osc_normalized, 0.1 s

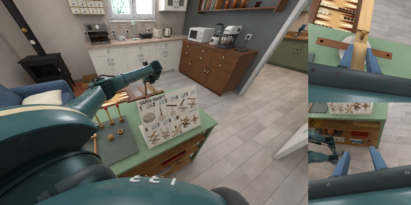R 500 -405 346, 12 73 -68, 99 -16 0, 48. L 639 470 243, 32 56 -76, 87 -50 -1, 29. Base. Head 34 40. Camera 100 47 622, 64 43 -64, 56 -83 0

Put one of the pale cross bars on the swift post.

[0.000, 0.000, 0.000, 0.000, 0.000, 0.000, 0.14, 0.000, 0.000, 0.000, 0.000, 0.000, 0.000, 0.99, 0.000, 0.000, 0.000, 0.000, 0.000]
